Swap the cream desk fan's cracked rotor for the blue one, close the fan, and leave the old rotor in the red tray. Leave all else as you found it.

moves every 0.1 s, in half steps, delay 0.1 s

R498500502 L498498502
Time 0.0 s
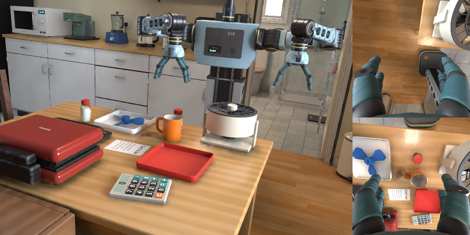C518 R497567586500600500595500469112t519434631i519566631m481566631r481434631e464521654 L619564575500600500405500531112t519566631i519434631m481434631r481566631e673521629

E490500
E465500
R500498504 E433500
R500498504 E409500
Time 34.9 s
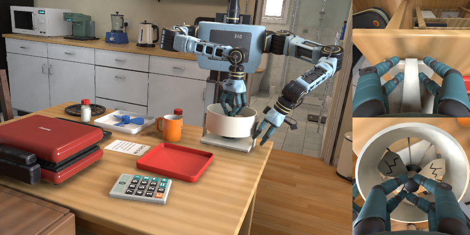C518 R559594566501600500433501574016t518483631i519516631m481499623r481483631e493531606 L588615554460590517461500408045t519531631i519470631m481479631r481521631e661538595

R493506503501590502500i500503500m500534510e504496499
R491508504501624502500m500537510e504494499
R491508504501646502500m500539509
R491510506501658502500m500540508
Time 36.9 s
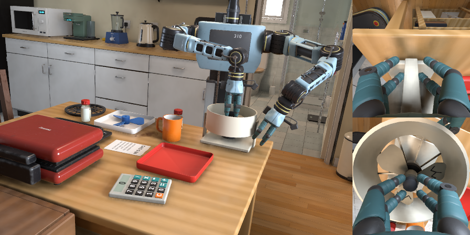C518 R558595566500600500470500404021t518482631i519519631m481519631r481482631e493529606 L588615554460590517461500408045t519531631i519470631m481479631r481521631e661538595

R498500501500660500500
R498498501500660500500e504496499 Le497500497
R498498501500660500500
R499498503500652500500
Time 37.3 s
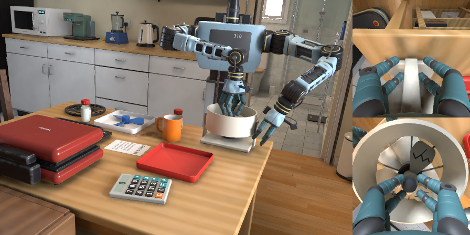C518 R558595566500600500407500463021t518482631i519519631m481519631r481482631e494529606 L588616554460590517461500408045t519531631i519470631m481479631r481521631e661538595

R499500503500610500500
R499500503500562500500
hold
hold
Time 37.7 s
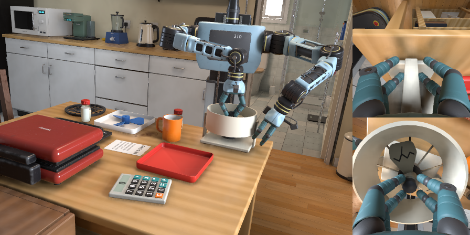C518 R558595566500600500401500511021t518482631i519519631m481519631r481482631e494529606 L588616554460590517461500408045t519531631i519470631m481479631r481521631e661538595

hold
hold
R500498500t500505500i500496500m500495500r500505500
R500498500500498500500
Rt500505500i500496500m500495500r500505500
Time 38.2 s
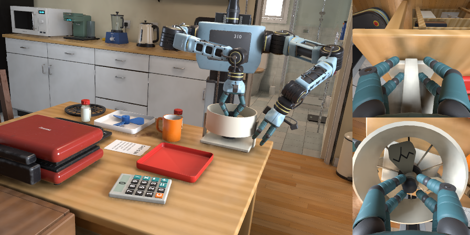C518 R559595566500600500401500511015t518485631i519516631m481515631r481484631e494529606 L588616554460590517461500408045t519531631i519470631m481479631r481521631e661538595

R498498501500496500500t500505500i500496500m500495500r500499500
R498500501500492500500t500505500i500496500m500495500e502496499
R498500501500484500500t500505500i500496500m500497500e502494499 Le497506499
R499500503500462500500t500505500i500496500m500500499
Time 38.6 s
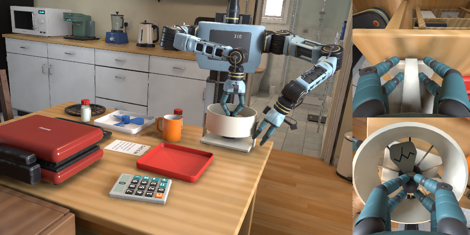C518 R559595566500600500400500507005t518490631i519512631m481512632r481483632e494529606 L588615554460590517461500408045t519531631i519470631m481479631r481521631e661538595

R499500503498436501500t500505500i500496500
R499500503500400500500i500496501
R497500503500372500500i500496500e500502500
R497500503500354500500i500499499r500502499
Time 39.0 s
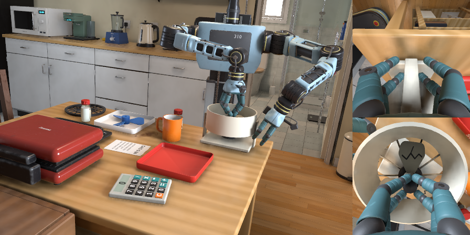C518 R559595566500600500408500461000t519495631i519509632m481512631r481482632e494529606 L588616554460590517461500408045t519531631i519470631m481479631r481521631e661538595

R499498503500346500500t500504498i500493496m500493498r500509497
R500498504500342500500t500507496i500487493m500488495r500515494
R498498505500342500500t499509495i500483492m500485493r500518493e499504498
R496498506500342500500
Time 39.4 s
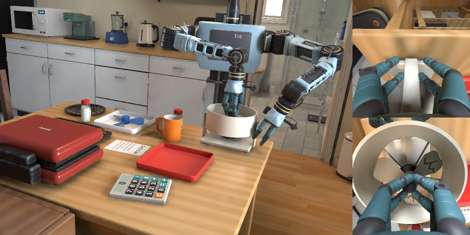C518 R559595565500600499470499405000t520499629i519509631m481505628r481487630e494530606 L588616554460590517461500408045t519531631i519470631m481479631r481521631e661538595

R498500505500342500500m500491496
R498500505501342502500i500482491e502502499
R497502503501342502500
R496504501501340502500
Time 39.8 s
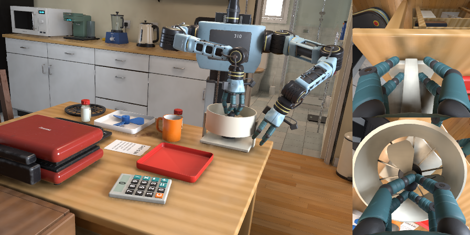C518 R559594566500600499554499416000t520501628i519511632m481501626r481489629e494530606 L587616555460590517461500408045t519531631i519470631m481479631r481521631e661538595

R494506502501340502500e501502497
R494506502501340502500
R494506500501342502500
R494506500501342502500e502504499
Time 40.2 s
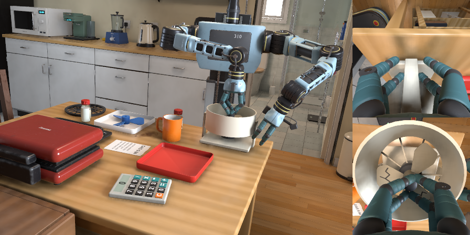C518 R559594566500600500599500489000t520502627i519512632m481501626r481490629e494530606 L587616555460590517461500408045t519531631i519470631m481479631r481521631e661538595

R496506500500342500500
R498506501498342501500
R496506500498342501500e499500498
R496506502498340501500 L502502499
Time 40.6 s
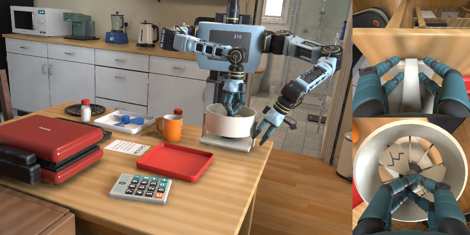C518 R559594566500600500572500570000t520502627i519512632m481500626r481489629e494530606 L587615555460590517461500408045t519531631i519470631m481479631r481521631e661538595

R496506500498340501500
R497506499500342500500
R497506499500342500500e502502499
R497508499500342500500
